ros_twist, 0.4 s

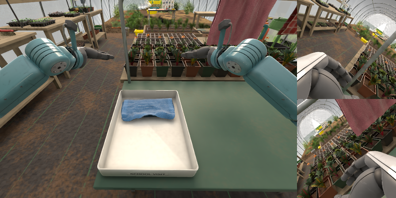R 713 -157 262, 57 77 -29, 74 -63 -22, 32, tips 15 23 124, 21 70 126, 4 71 125. L 704 164 258, 56 -76 -34, -75 -63 18, 32, tips 15 -23 125, 21 -70 125, 4 -71 125. Base. Head 0 40. Camera 205 0 453, 77 0 -64, 0 -100 0

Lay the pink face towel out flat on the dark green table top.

right_twist: {linear: {x: 0.026, y: -0.006, z: 0.012}, angular: {x: 0.16, y: -0.01, z: -0.08}}
right_gripper: {position: 0.032}
right_thumb: {thumb_x: 0.000, thumb_y: 0.000, thumb_z: 0.000}
right_index: {index_x: 0.000, index_y: 0.000, index_z: 0.000}
right_middle: {middle_x: 0.000, middle_y: 0.000, middle_z: 0.000}
left_twist: {linear: {x: 0.040, y: 0.012, z: 0.023}, angular: {x: -0.32, y: -0.03, z: 0.13}}
left_gripper: {position: 0.032}
left_thumb: {thumb_x: 0.000, thumb_y: 0.000, thumb_z: 0.000}
left_index: {index_x: 0.000, index_y: 0.000, index_z: 0.000}
left_middle: {middle_x: 0.000, middle_y: 0.000, middle_z: 0.000}
cmd_vel: {linear: {x: 0.000, y: 0.000}, angular: {z: 0.000}}
head: {pan: 0.00, tilt: 0.00}
